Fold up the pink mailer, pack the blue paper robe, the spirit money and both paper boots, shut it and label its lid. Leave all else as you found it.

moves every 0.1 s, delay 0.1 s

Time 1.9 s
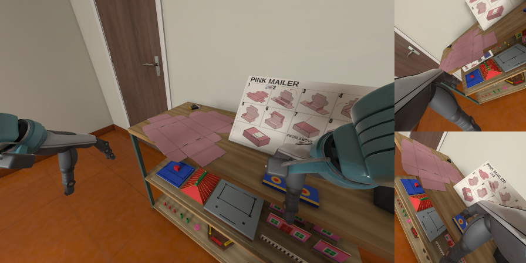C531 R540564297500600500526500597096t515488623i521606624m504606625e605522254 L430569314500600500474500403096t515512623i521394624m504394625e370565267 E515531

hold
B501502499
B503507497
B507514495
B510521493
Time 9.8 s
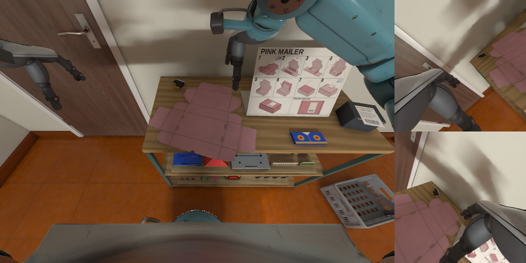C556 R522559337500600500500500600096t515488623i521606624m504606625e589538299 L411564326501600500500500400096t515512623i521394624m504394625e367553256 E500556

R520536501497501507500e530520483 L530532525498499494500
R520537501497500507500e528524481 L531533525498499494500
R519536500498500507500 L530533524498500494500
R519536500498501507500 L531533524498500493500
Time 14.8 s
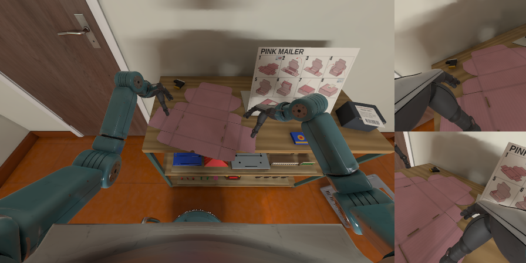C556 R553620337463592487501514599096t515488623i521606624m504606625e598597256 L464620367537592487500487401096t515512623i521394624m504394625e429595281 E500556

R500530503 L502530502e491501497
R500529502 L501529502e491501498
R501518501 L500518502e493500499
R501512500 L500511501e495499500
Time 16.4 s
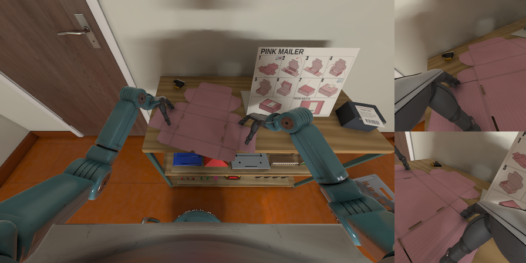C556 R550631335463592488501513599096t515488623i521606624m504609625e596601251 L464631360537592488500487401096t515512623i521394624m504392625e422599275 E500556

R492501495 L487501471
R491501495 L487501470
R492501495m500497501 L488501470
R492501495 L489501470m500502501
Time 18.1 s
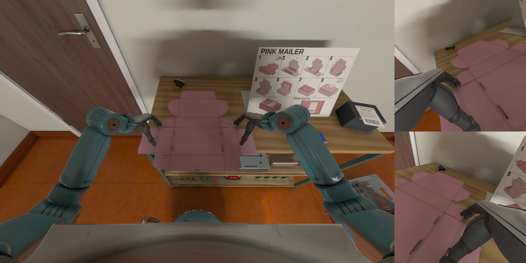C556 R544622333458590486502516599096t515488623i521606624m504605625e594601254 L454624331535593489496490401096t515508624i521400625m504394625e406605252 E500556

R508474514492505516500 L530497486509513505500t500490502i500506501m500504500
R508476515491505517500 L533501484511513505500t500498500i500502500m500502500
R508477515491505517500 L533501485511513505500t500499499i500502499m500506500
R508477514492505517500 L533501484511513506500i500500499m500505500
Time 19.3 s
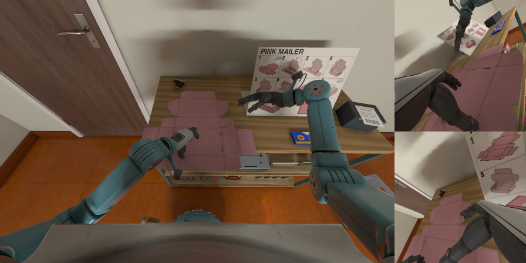C556 R546605351408530477495550587096t515488623i521606624m504606625e586597270 L491627314516596521444526422084t515503624i521404625m504404625e415610244 E500556

R499502502 L500522497508501495500
R500500500500500500500 L498520496509500493500
L498515497508500494500
L498507499
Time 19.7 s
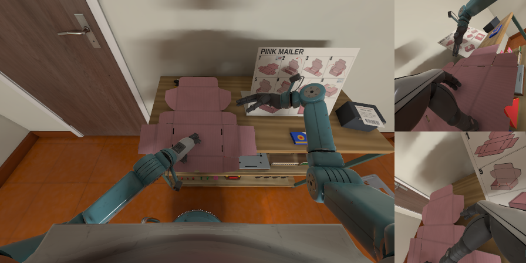C556 R546606351407529477494550586096t515488623i521606624m504606625e586597270 L491634313522592531445538426084t515503624i521404625m504404625e412610236 E500556

hold
Lt500499500
Lt500499501
R499504500
R498521501500498501500
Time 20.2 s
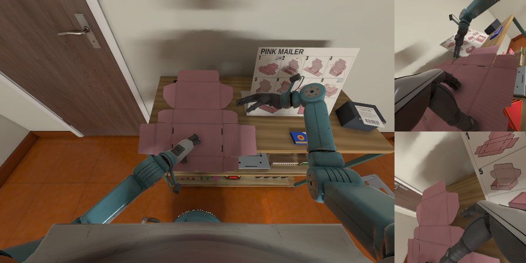C556 R546606351407529477494550587096t515488623i521606624m504606625e586597270 L491634313524591533446541427084t515503624i521404625m504403625e411610233 E500556

R493538501500496502500
R479537501500494504500 Lt501499500m499500501
R465525500500492505500 L499503501
R458513498500493504500 Lt501499500
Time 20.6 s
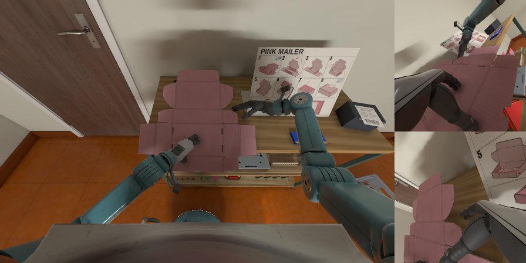C556 R542617351408526472488550586096t515488623i521606624m504606625e582598271 L491634313524591533446541427084t515503625i521404625m504404625e411610233 E500556

R460507496500495502500
R475502497
hold
R500501500500500500500 Lm499501500
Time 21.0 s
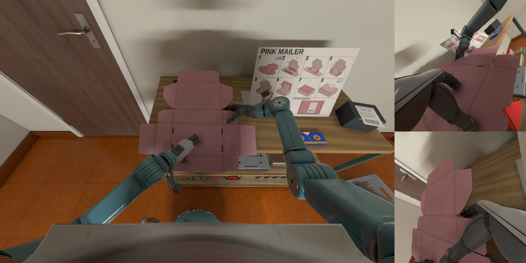C556 R526621350409522465479549585096t515488623i521606624m504606625e574599273 L491634313524591533446541427084t515502625i521404625m504403626e411610233 E500556

hold
R500500501
hold
L500502502496499502500
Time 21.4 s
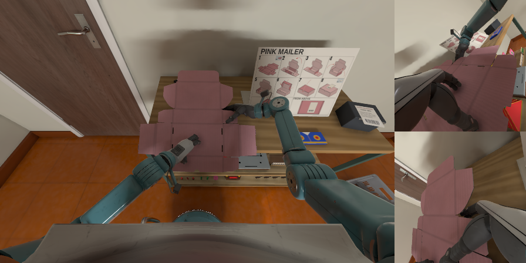C556 R526621350409522465479549585096t515488623i521606624m504606625e574599273 L491634313524591533445541427084t515503625i521404625m504403626e411610233 E500556

L501499504490499506500
L502497506486499509500
L503497506485500510500
L502499503486500510500
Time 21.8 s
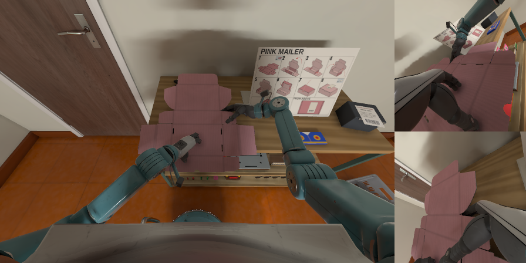C556 R526621350409522465479549585096t515488623i521606624m504606625e574599273 L492633314515597521443525422083t516502625i521404625m503405625e414611240 E500556

L502502502487500509500t500501500m501499500
L502505502488500508500
L501508502489500508500m502498500
R500499496504498501500 L500510500490500506500m502497501
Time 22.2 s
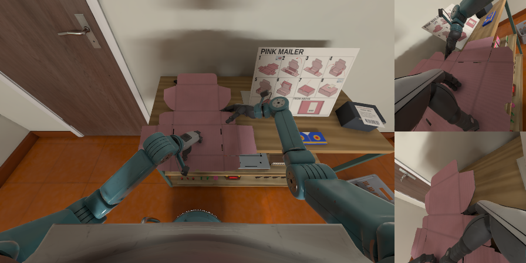C556 R527621350409522465479549584096t515488623i520607624m504606625e574599274 L492632315504600506441507419083t516503625i521404625m503406624e420610251 E500556

R501500488511494502500i502498501
R501499479516493501500 Lm502496503
R499496473518493498500i503496502 Lm502495503
R498496469519495496500i503495502
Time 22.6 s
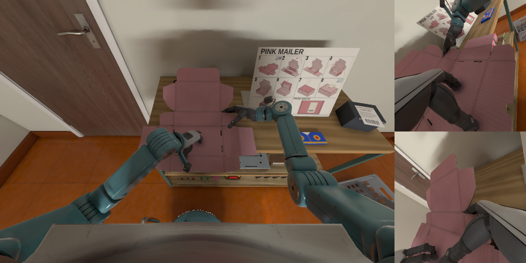C556 R528621344411527463474535590096t515488623i520609623m504606625e575601269 L492633315501600502441503419083t516503625i521404625m504408624e422610254 E500556

R496498467520497497500i502494503 Lm501492503
R496503467520497498500i502493503
R496508469520498499500i502493503 Lm501492502
R498513472519499501500i501495502 Lm501491501
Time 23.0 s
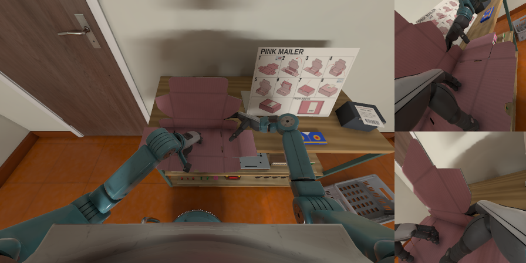C556 R527622330414542472472506596096t515488623i522606624m504606625e576610249 L492634314501600501441502419083t516503625i521404625m505406626e422610254 E500556

R499517474517499502500 L499506500497500502500m500491500
R499516480512499502500 Lm499491500
R499512489506498502500 Lm499490500
R499507495502498501500i499498501m500496501
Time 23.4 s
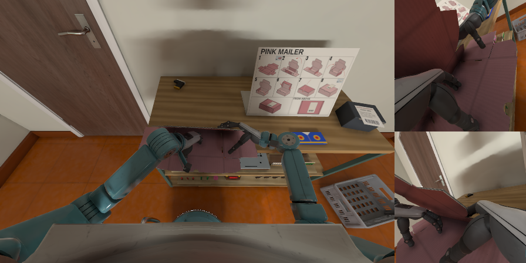C556 R527627323413545480472488595096t515488623i523604625m504610624e574612240 L492634315500600501441501419084t516503625i521404625m505405626e423610254 E500556

Ri499499500m500495501 Lm499490500
Lm498490500
Ri499500500m499494502
Ri499502500m499493502
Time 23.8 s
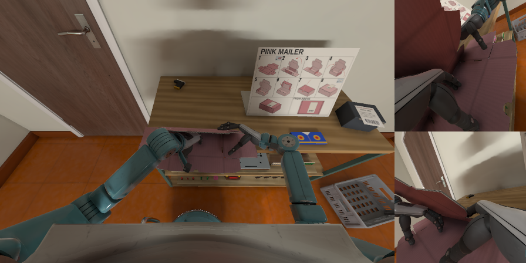C556 R527627323413544480471486595096t515488623i522602625m504609624e574613239 L492634314500600501441501419085t516503625i521404625m505403625e423610254 E500556

Ri499502499
Ri499502499m500492501
hold
Rm500491502
Ri500501500
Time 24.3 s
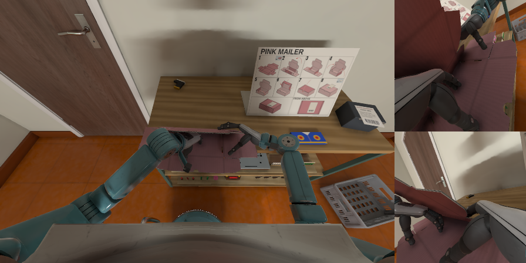C556 R527627323413544480471486595096t515488623i521605624m504609625e574612239 L492634314500600501441501419085t516503625i521404625m504403625e423610254 E500556

Rm499491502 Lm499493500
Rm499490502
hold
R499502500497499499500t500502501i500497501m500494501 Lm499494500
R499495508492499498500t500508501i500492501m500497500
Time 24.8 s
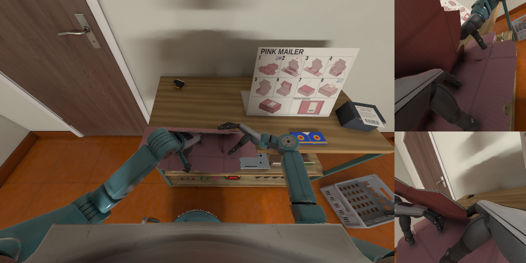C556 R527627323413544480471486595096t515488623i521606624m504608625e574612239 L492634314500600501441501419085t516503625i521404625m504402625e423610254 E500556

R501488517486500498500t500512501i500489501m500498500
R505486524483501498500t500513501i500488500
R510488525483503497500i500501500e507491531 Lm499495501
R516492525485504497500i500505500 Lm499496501
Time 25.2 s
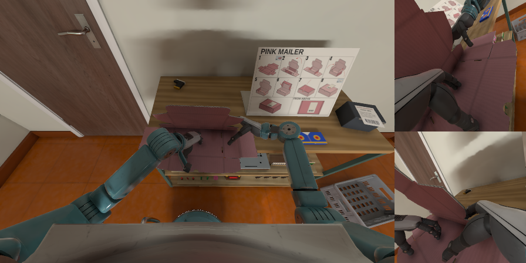C556 R529622331414542472473508596083t515503626i521595625m504606625e577609251 L492634314500600501441501419085t516503625i521404625m504402625e423610254 E500556

R522494524486506497500t500503498
R529494524487508497500t500508499
R535494523487509497500t500510499
R538497522488509496500t500506500i500498500m500499500 Lm499496500
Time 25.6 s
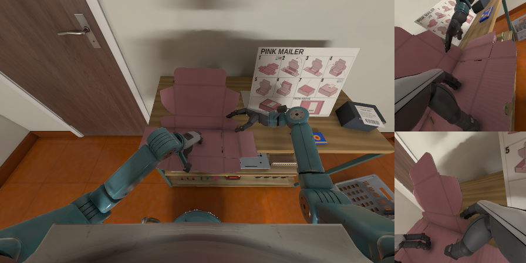C556 R541619341412539473483528594078t515510624i521601625m504606625e583604260 L492634314500600501441501419085t516503625i521404625m504402625e423610254 E500556

R537501519488509494500t500507500i500491501m500494500 L499503502
R530508514488510493500t500502500i500497500m500497500 L499493507498503501500m499497501
R521514509489509493500t500504500i500494500m500494500 L499483513498507501500m499497501
R511511504494506495500i500491499m500490500 L499484514499512500500m500502500
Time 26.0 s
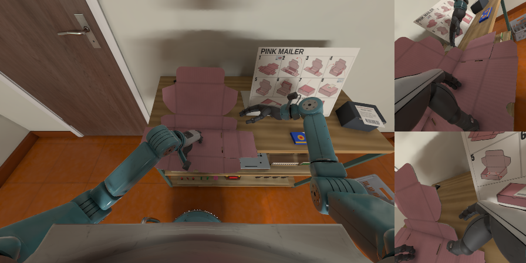C556 R553621347412542477497544590069t516515624i521595626m504602625e587600264 L492632316499600500438500421087t516503625i521404625m503399626e423609256 E500556

R504504501i500489500m500487500 L500493512499517500500m501504499
R501501499500500499500i500488500m500488500 L499499511499519500500
Ri500494500m500488500 L499499511500519500500
Ri500495500m500488500 L499499510500519499500
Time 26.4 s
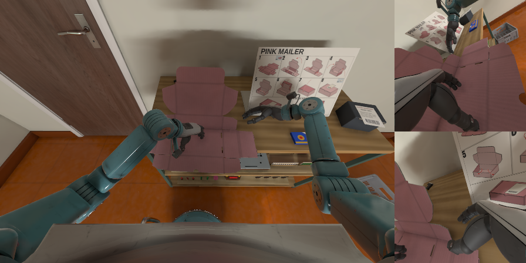C556 R555623347413544478502547588052t515517624i521582625m504588625e589599264 L492629321499600499421499439085t516503625i521404625m504403625e420605265 E500556

Rt500501500m500499500 L499500510500519499500
Rt501515498i500488499m500498500 L499500511500519500500
Rt499500500i500498500m500498500 L500500511500519500500
Rt500504500i500496500m500496500 L500500510500519499500
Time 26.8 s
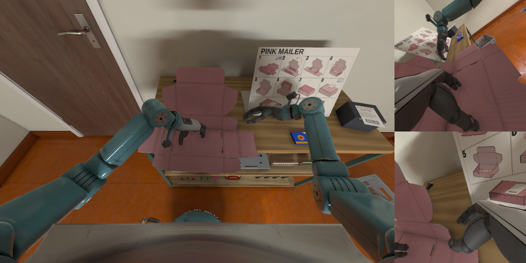C556 R555623347413544478502547588037t516525624i521573625m504580625e589599264 L492628326499600500406499467085t516503625i521404625m504403625e418598274 E500556

Rt499492501i500503500m500496500 L499500510500518499500
Ri500502500 L499500510500517500500
L500502509500516500500
Rt500498500 L500505508500513499500
